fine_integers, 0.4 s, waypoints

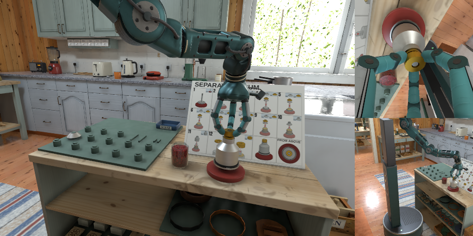R 475 -355 142, -24 -1 -97, -97 -5 25, 26, tips 0 -21 152, 19 11 152, -18 10 151. Base. Camera -102 -421 340, 89 37 -28, 39 -92 3
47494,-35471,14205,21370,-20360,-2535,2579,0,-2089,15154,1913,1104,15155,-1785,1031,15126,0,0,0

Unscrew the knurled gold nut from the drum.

47344,-35491,14333,27958,-7940,-1012,1082,0,673,13584,-1387,-796,12668,1373,-745,12750,-3,0,-1
